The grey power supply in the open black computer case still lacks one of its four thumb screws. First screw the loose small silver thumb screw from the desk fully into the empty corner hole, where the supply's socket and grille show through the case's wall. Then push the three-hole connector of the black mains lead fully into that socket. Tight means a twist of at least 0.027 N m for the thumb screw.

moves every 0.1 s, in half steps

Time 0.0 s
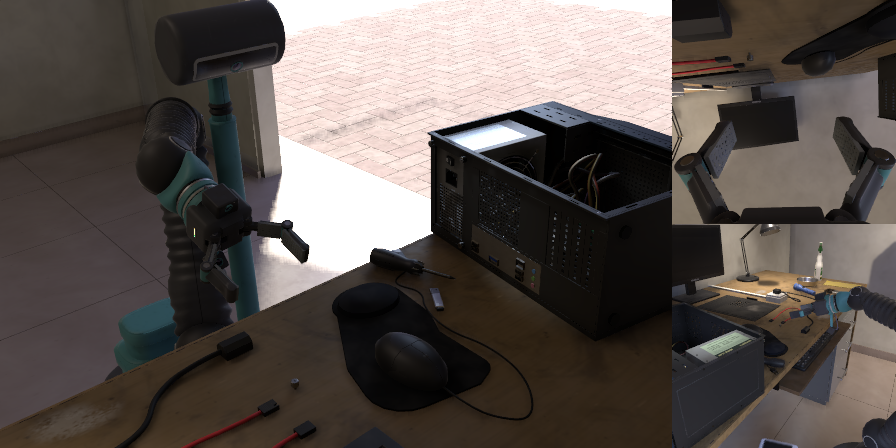C527 R475613439563537432575492565096e421611571

hold
R503498501497496503500
R509496505491490510500
R515492509486482517500
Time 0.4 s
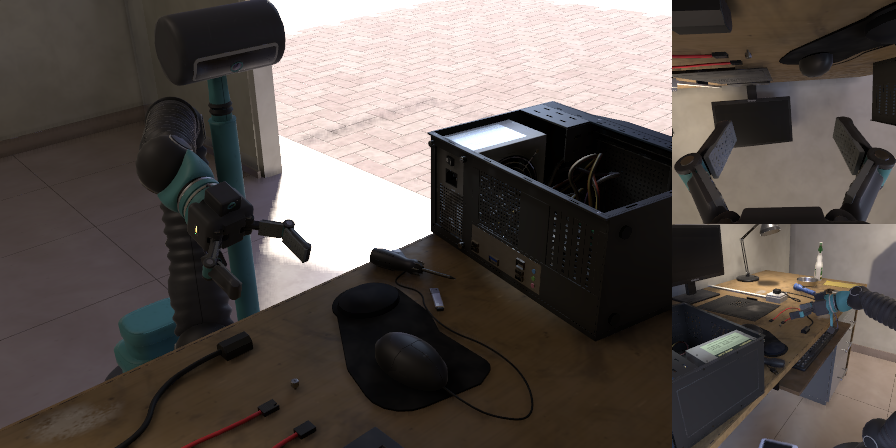C527 R476613439564537433572499569096e421611571

R520490515480472524500
R524488516476466530500
R525486518473464533500
R528486519473464533500
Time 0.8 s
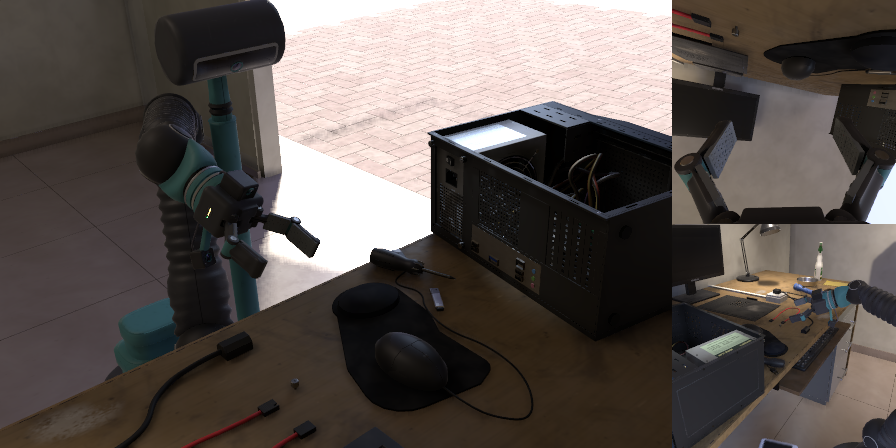C527 R480610442570540441554523581096e421610569

R528484520472462532500
R528484519470462530500
R526486519469462529500
R528486519469460529500
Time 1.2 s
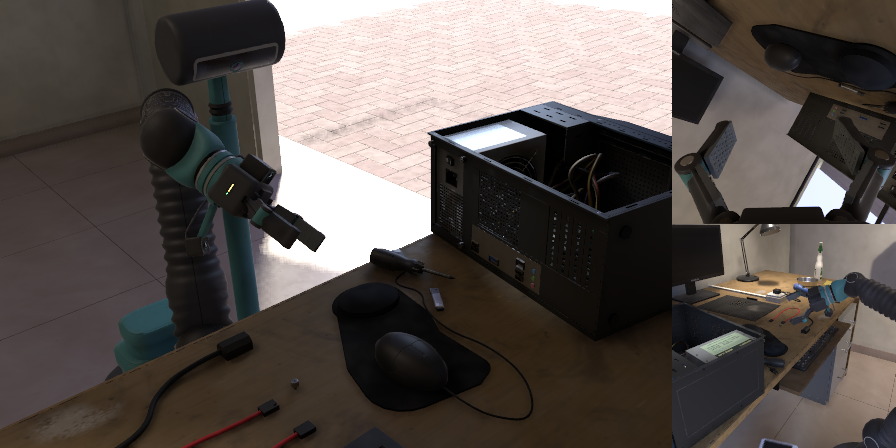C527 R487607447576545453519554582096e420608565

R528486519469460529500
R528486519468460527500
R526484519470460526500
R528486519469460524500
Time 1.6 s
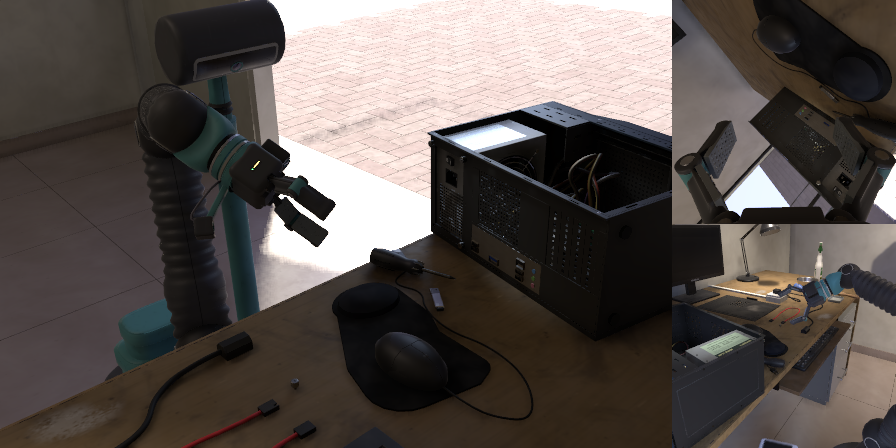C527 R492604451578551463488570570096e419607559

R528484520466460523500
R528486519466460523500
R526486519468458522500
R526486519467458520500
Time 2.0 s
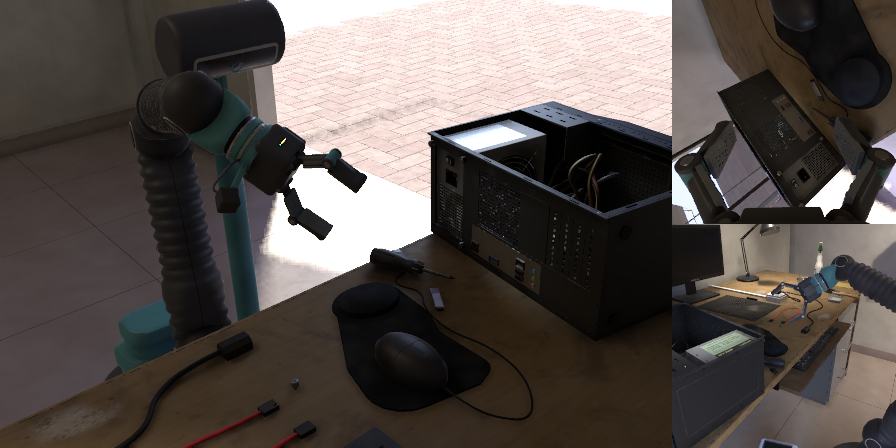C527 R498601456578557475454580539096e418605553

R528486519467458520500
R528484519467458519500
R527486517467458519500
R526484519466456517500
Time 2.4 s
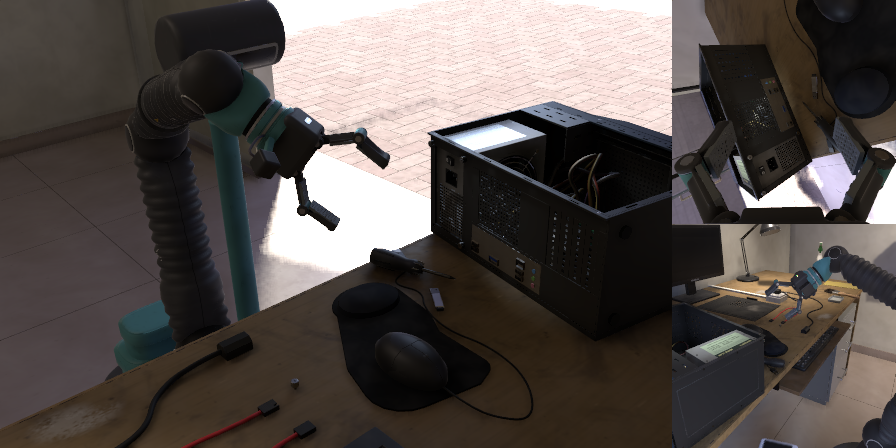C527 R503598459576562482438578506096e419603547

R528486519468456516500
R526484519468456516500
R526484519468456516500
R528484519467456514500
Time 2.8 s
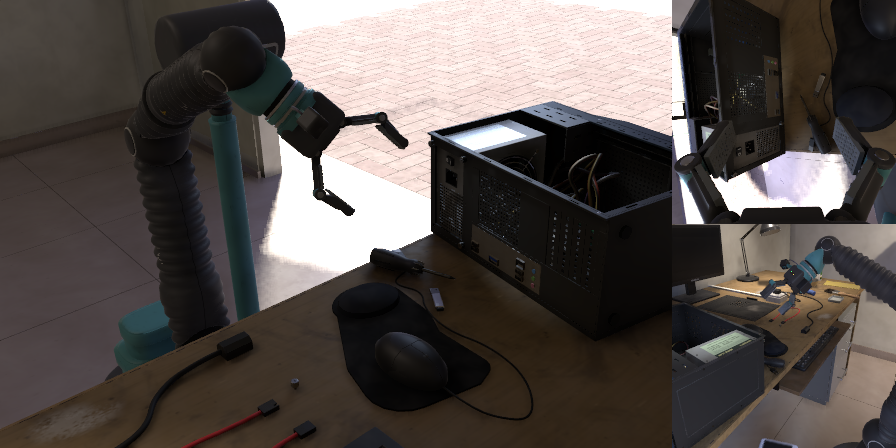C527 R509595463573568491433567467096e421602540

R528486519469454513500
R528486519469454513500
R528484519469454513500
R528484519470454511500
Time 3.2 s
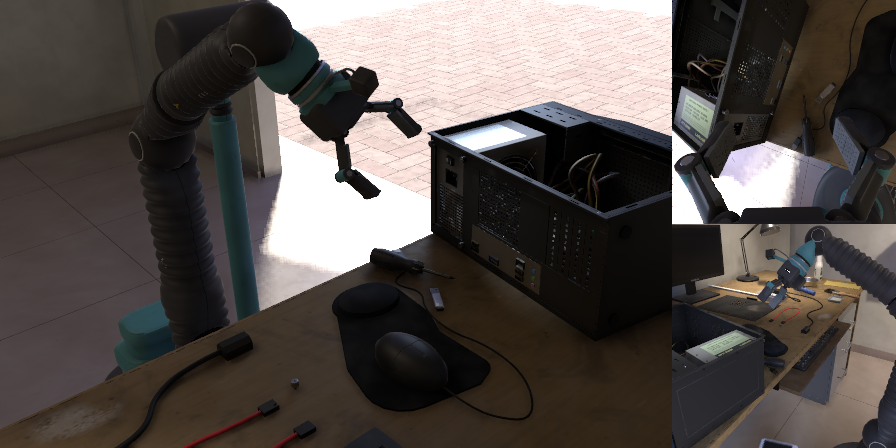C527 R515591468567574498447545428096e424601532

R526486519470452511500
R526486519470452511500
R528484520470452511500
R528484520472452510500
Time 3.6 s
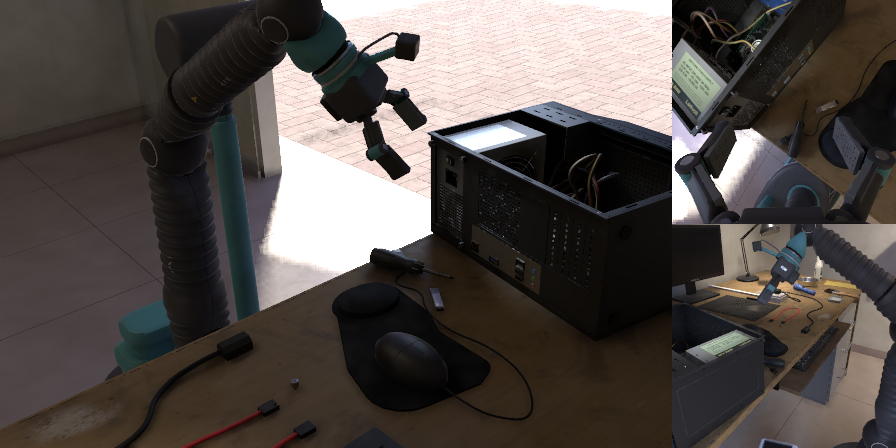C527 R521588472560580503474523406096e431601525

R528486519473452509500
R525486518475454508500
R524488516476460506500
R518490512481468506500
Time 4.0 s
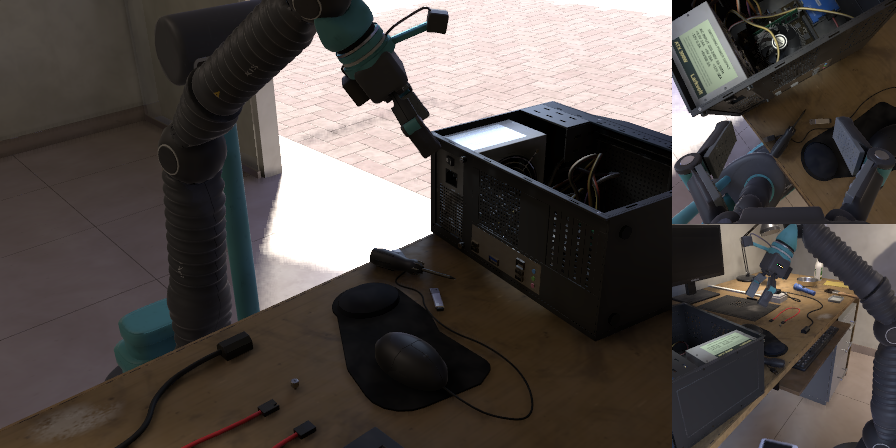C527 R526585476554584506504504400096e439601518

R512494508486478504500
R506496504494488501500
R501498502498494501500
hold
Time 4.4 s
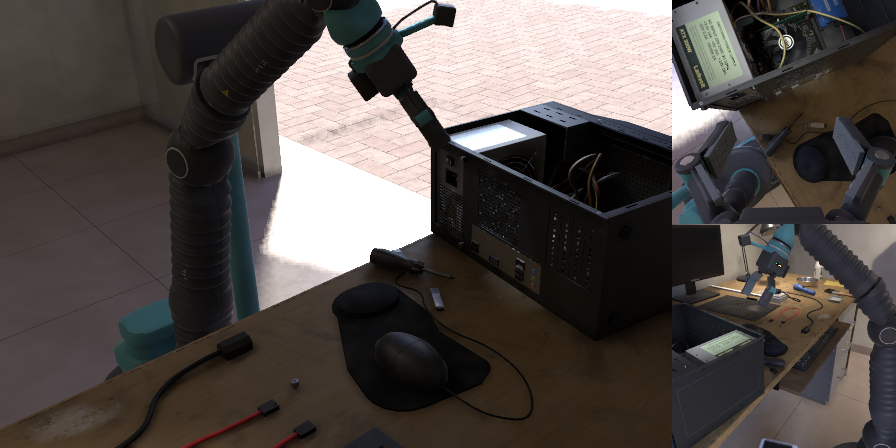C527 R527584477552585507513500401096e442602516

hold
R501498502500502500460
R506500499500510500460
R513500499500520500460
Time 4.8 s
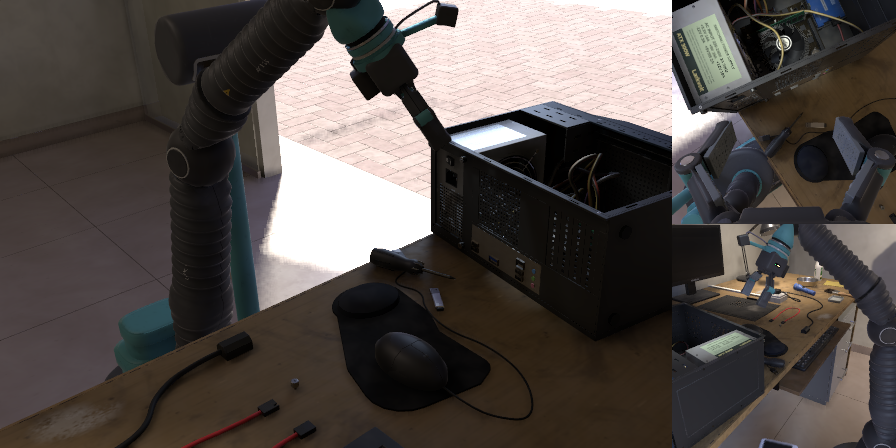C527 R528584477553585504508500400096e442602516

R518500501500532500500
R522502501500540500460
R527502502499548498460
R530502500499552498472
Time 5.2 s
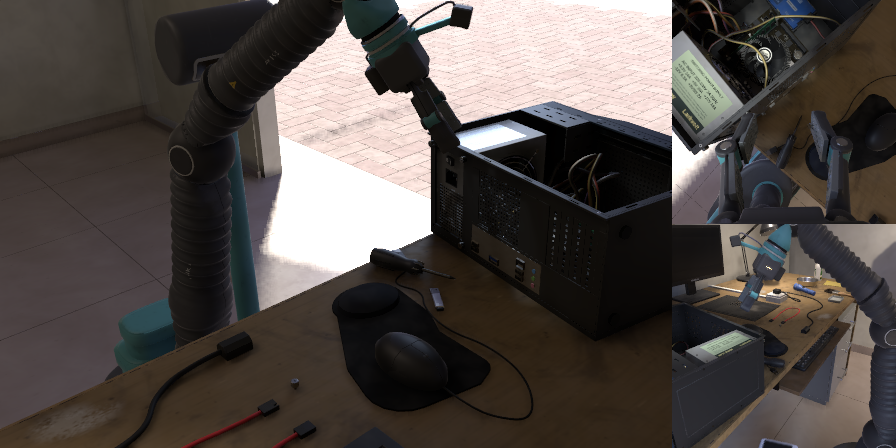C527 R533585477552585488477500403056e442602518

R530500500500554500500
R532502499500554500500
R531502502500554500500
R531502502499554498500
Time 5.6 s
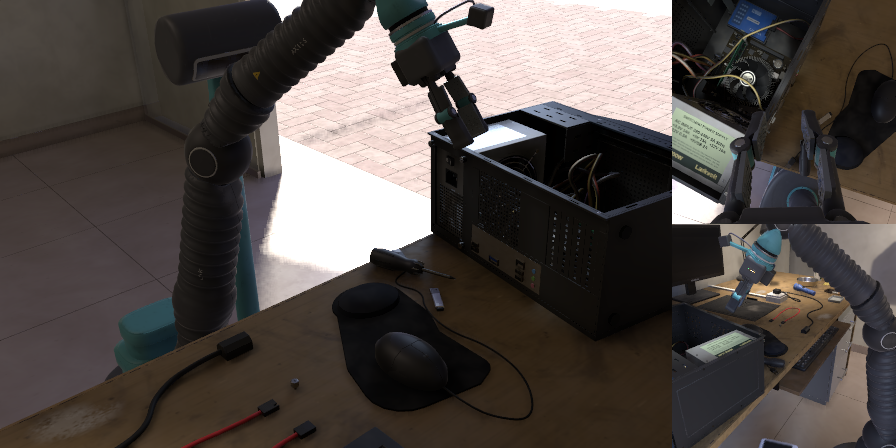C527 R540585477543585469441500419037e449603519

R530504500500554500500
R529502501500552500500
R527506502500546500500
R522512501503540501500
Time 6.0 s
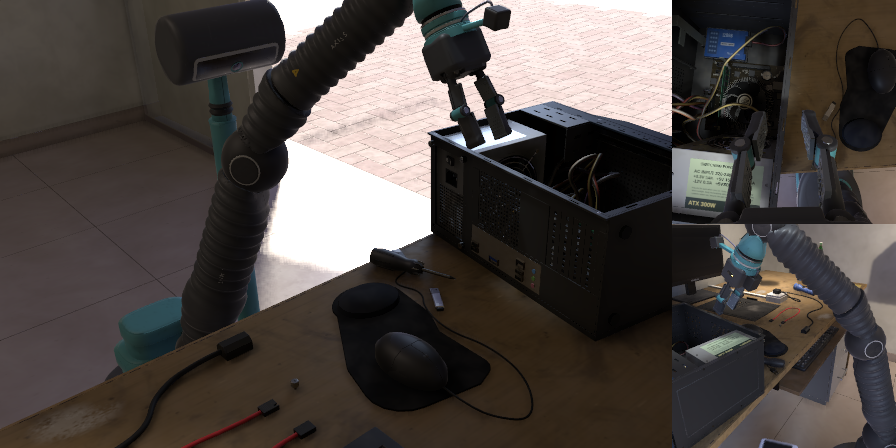C527 R545586477531585457419500442037e463606518

R514530498505526502500
R508546499507514506500
R497542499506504504500
R502538499506500504500
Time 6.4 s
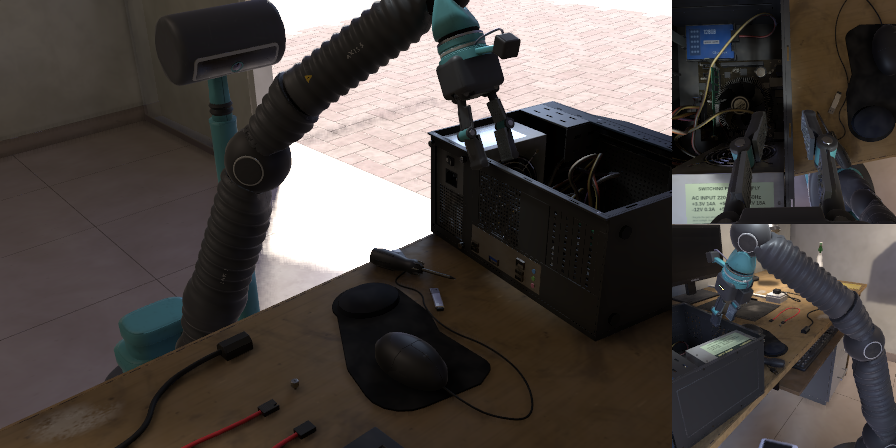C527 R547594477523587457412500453037e464607518

R497518499
R501508502503500501500
hold
R500500500
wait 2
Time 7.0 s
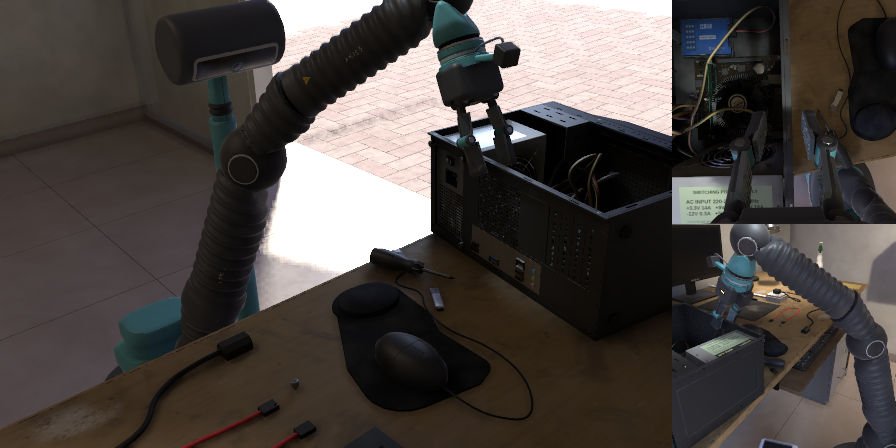C527 R547596477522588459412500453037e462606518

R500500500500500500463
hold
hold
hold
hold
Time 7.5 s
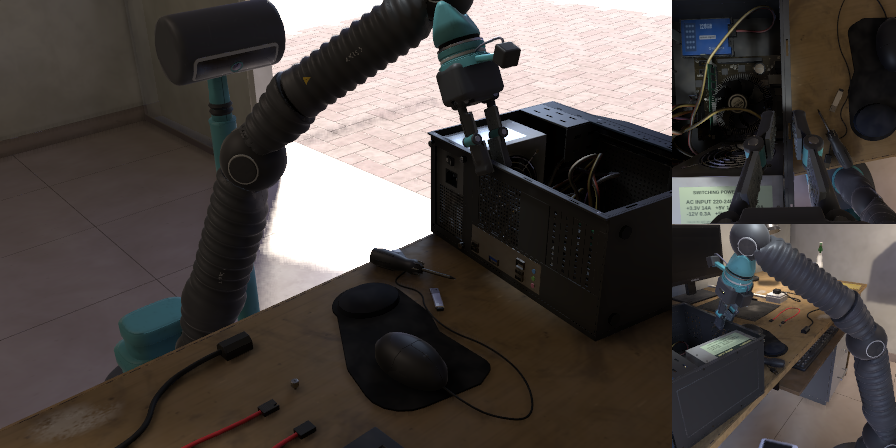C527 R547596477522588459411500454011e462606518

hold
hold
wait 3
R503500503
R501500508500500500500
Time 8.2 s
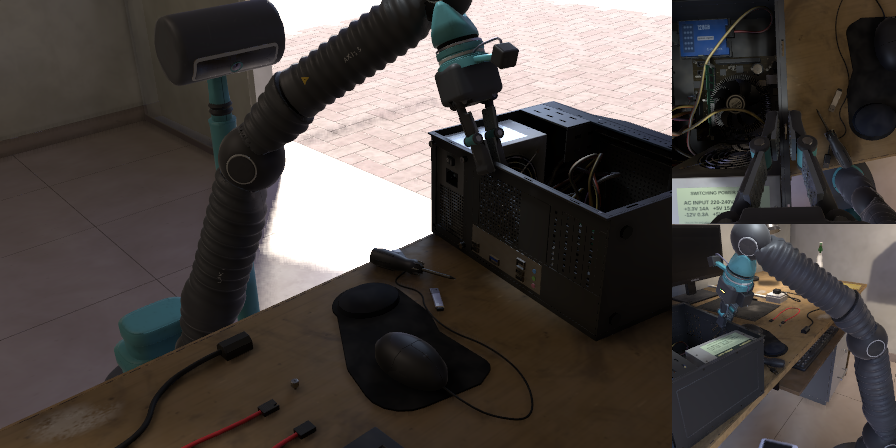C527 R547596477522588459411501454008e462606518

R498500516500504500500
R494500522500506500500
R491500524500508500500
R490498522501508502500
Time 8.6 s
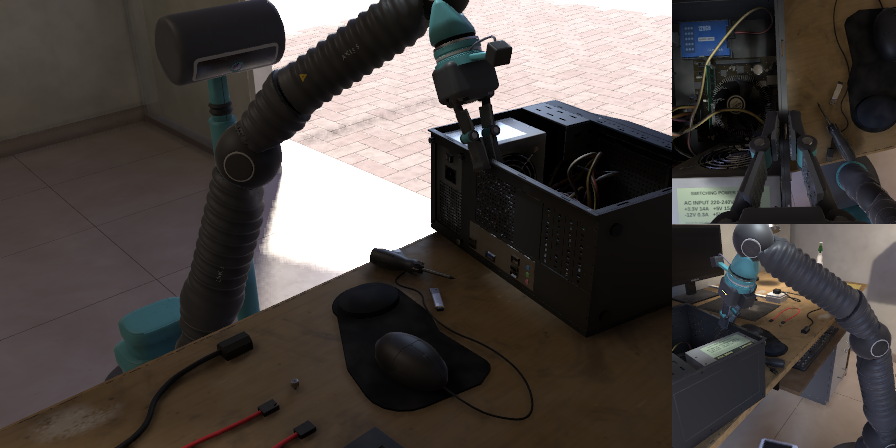C527 R546596480521588458409501458008e460606520

R490498522501508502500
R490498522501508502500
R489498520501508502500
hold
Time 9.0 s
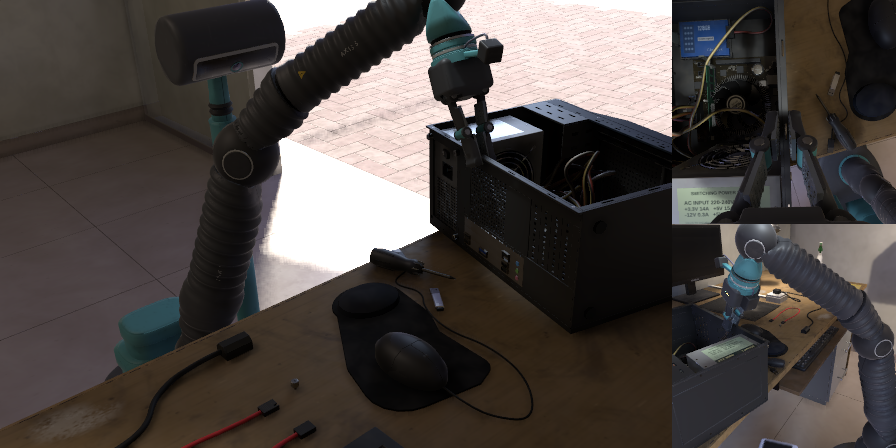C527 R544596483519588457408501462008e459605521

R497500508
hold
hold
R500500500500500500500
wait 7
R500500500500500500540
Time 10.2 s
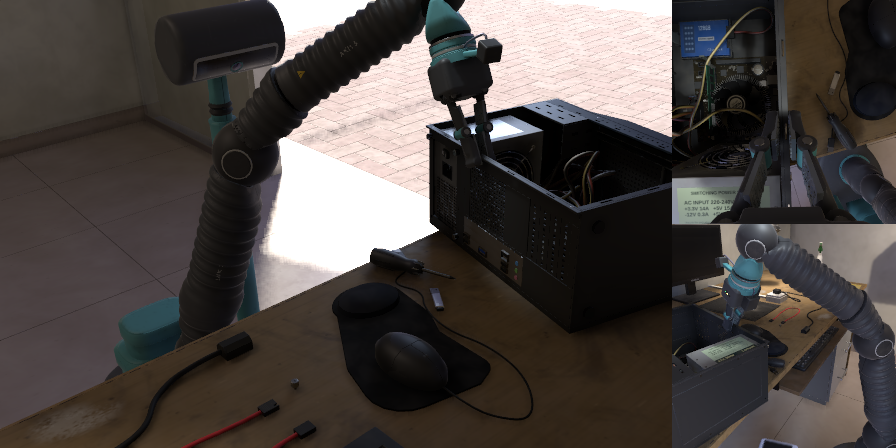C527 R544596483519588457408501462008e459605521

R500500500500500500540
R500500500500500500540
R500500500500500500540
R500500500500500500540
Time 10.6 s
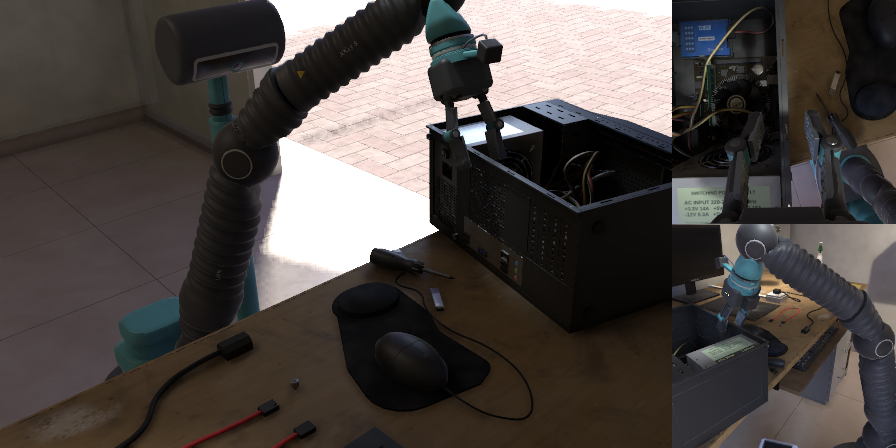C527 R544596483519588457408501462049e459605521

R500500500500500500540
R499500498500500500540
R499498498500500500540
R498498501500500500528
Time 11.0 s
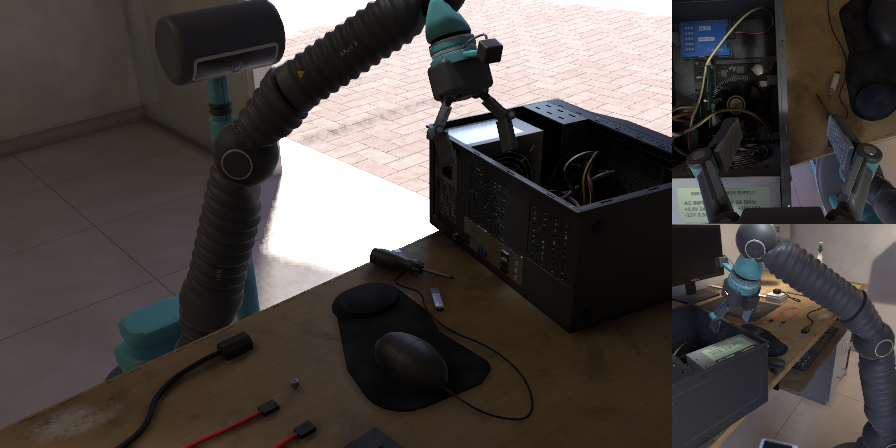C527 R544596483519588457408501462095e459605521

hold
R500500500
R499486503499502498500
R496464511498502494500
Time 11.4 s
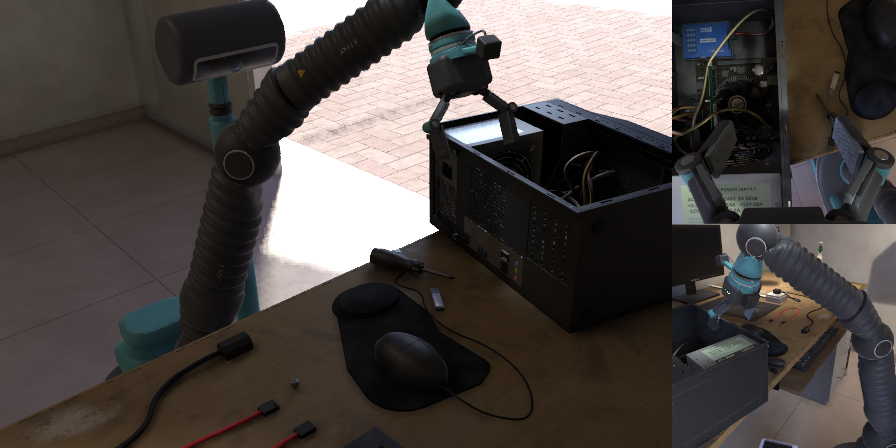C527 R544594484520588456407502463095e459605521

R480460500497500493500
R456472473496498495500
R433496446498496501500
R424524428501494508500
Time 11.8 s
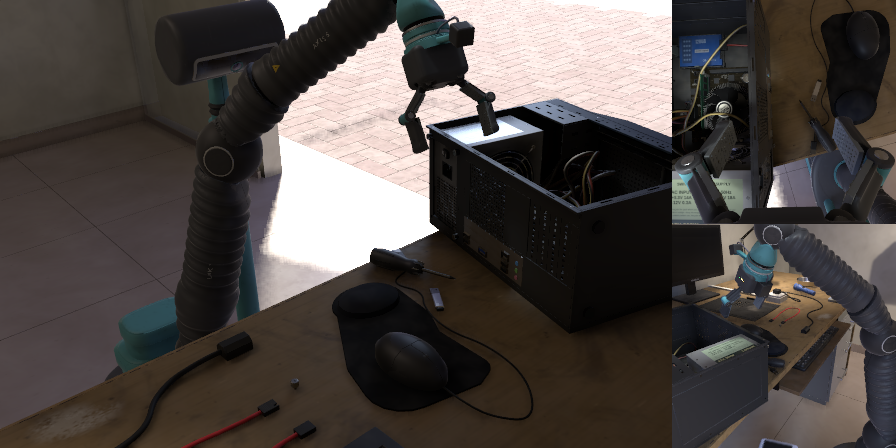C527 R534591477522587455408503461095e453603521

R418540420505496511500
R415544419504496509500
R415544419505496507500
R417546418505498507500
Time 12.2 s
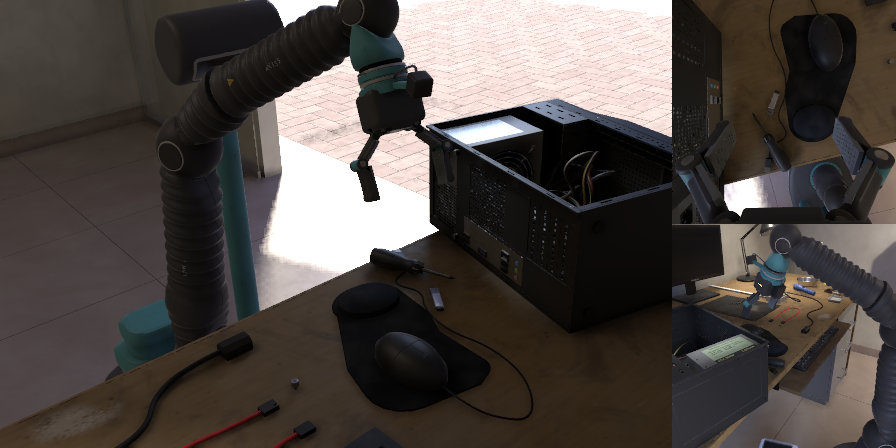C527 R516600459518590459409499458095e437601522

R417546418505500507500
R417546418507500506500
R416546416506500504500
R416546416505500502500
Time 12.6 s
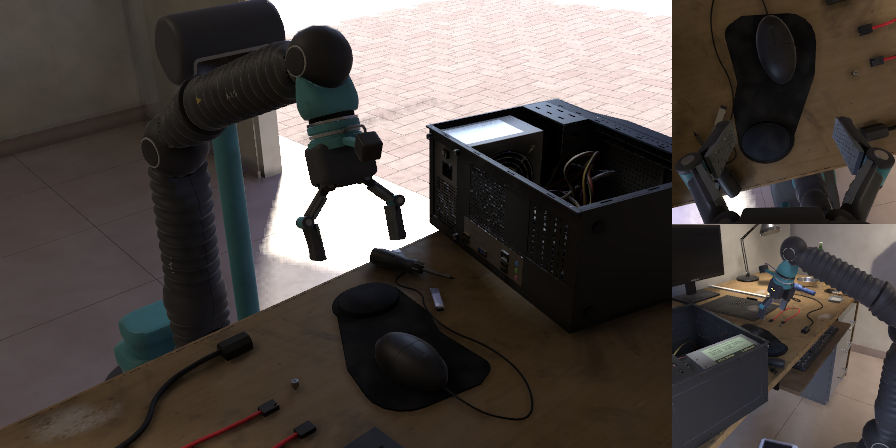C527 R499610442515592464410498457095e431601524

R421540423504502500500
R431538431504502498500
R446530445
R461522460500502500500
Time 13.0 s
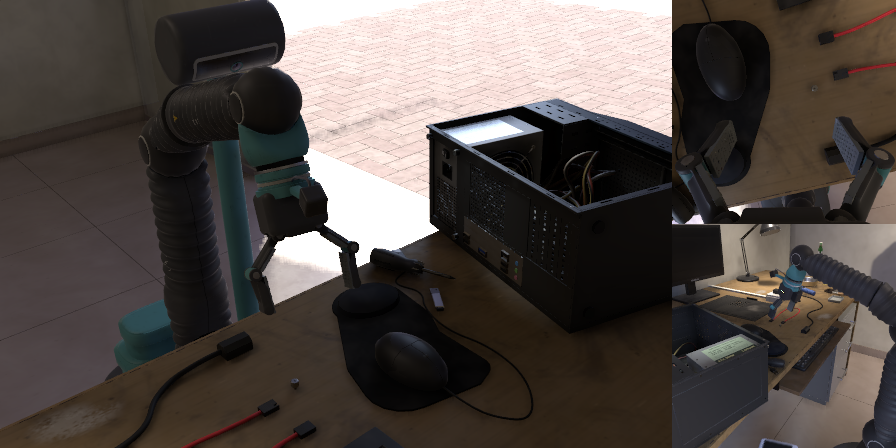C527 R486617429516593466409500458095e430601525

R479512476
hold
hold
R499502498503500501460
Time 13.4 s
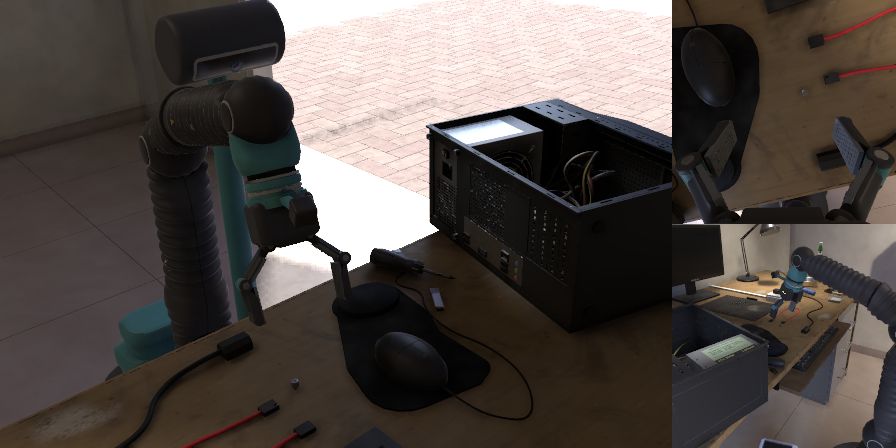C527 R484618427516593466409500458095e431601524

R496510491508500503460
R493522479514500507460
R489532465522500510500
R487540460528500514460
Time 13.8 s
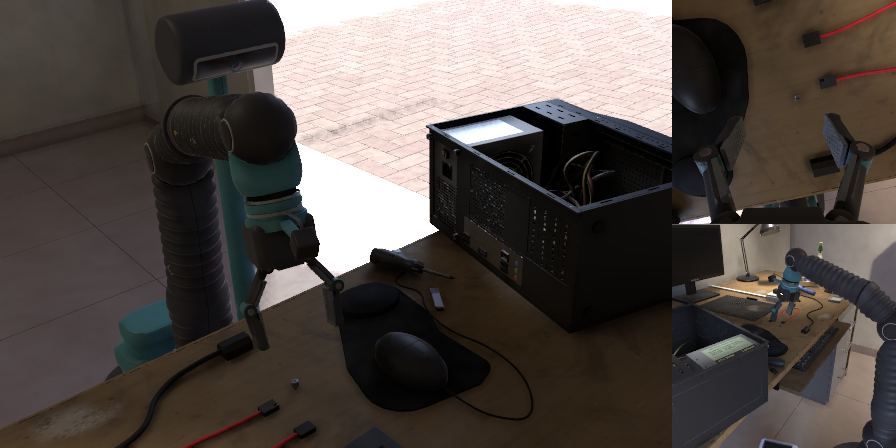C527 R483622423512596475409500458079e434601517

R488542462527500512460
R490538472521500508464
R493532483511500506500
R498526494
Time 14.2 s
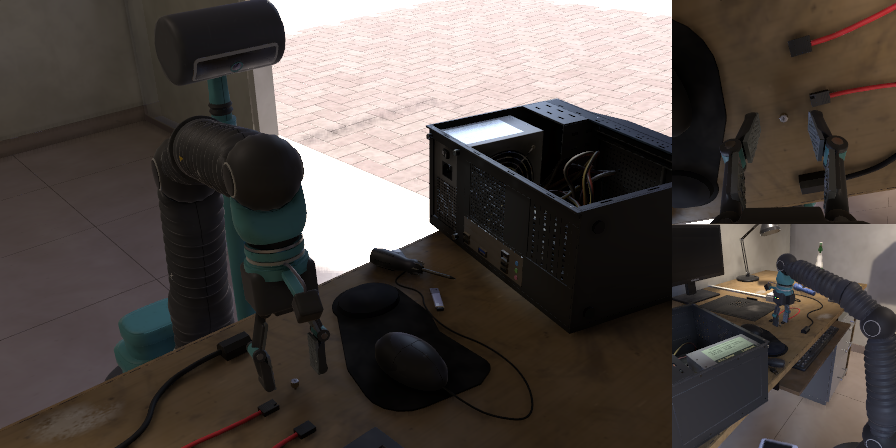C527 R480631416504599491409500458043e439603505

R500514500
hold
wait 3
R500500500500500500476
hold
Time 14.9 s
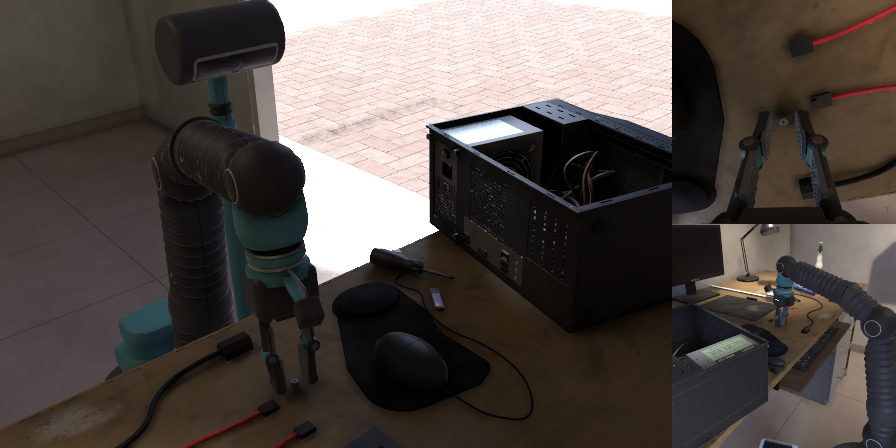C527 R480632416504599490409500458024e439603505

hold
hold
hold
hold
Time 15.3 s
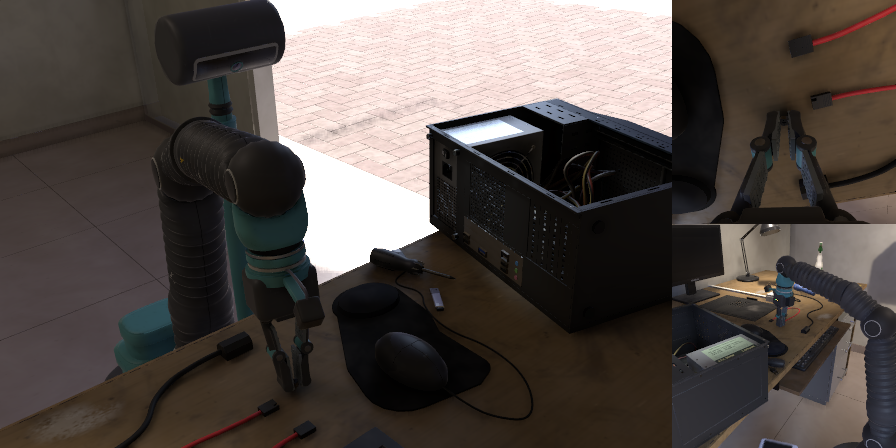C527 R480632416504599490409500458007e439603505

hold
hold
R500488500
R500468500
